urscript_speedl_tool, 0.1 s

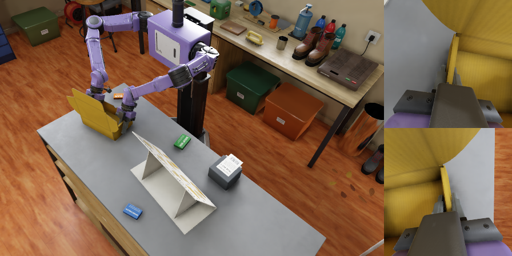R -496 1205 1152, -27 84 -47, -86 0 51, 20. L -310 1220 1041, -25 86 -45, -86 2 51, 14. Base. Camera 2065, 4 75 66, 100 -6 0

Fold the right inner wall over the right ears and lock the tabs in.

speedl(in_tool([-0.014, -0.007, 0.025, 0.06, 0.07, 0.03]), a=5) # right
rq_move(220) # right
speedl(in_tool([0.000, 0.000, 0.000, 0.00, 0.00, 0.00]), a=5) # left
rq_move(223) # left
set_base([0.000, 0.000, 0.00])
